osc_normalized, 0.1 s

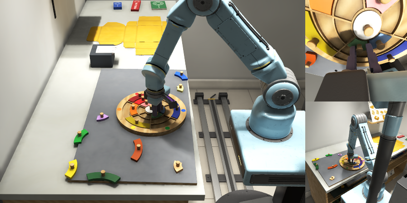R 478 -88 51, 0 0 -100, -52 -85 1, 21. Base. Camera 468 958 859, 2 -81 -58, -100 -2 0

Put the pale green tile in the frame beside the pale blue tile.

[0.000, 0.003, 0.043, 0.000, 0.000, 0.000, 0.41, 0.000, 0.000, 0.000]
